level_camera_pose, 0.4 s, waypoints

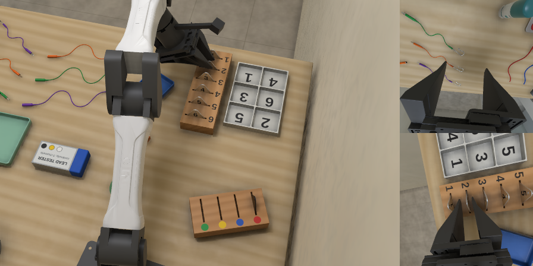R 25 835 677, 48 87 -10, -23 1 -97, 22. L -592 777 711, 2 100 -1, -95 2 32, 75. Camera 890, 0 87 50, 100 0 0
R506709419548587490477501403022 L352694428502600499405502532075

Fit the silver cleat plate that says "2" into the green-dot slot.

R506710419548587488477500403000
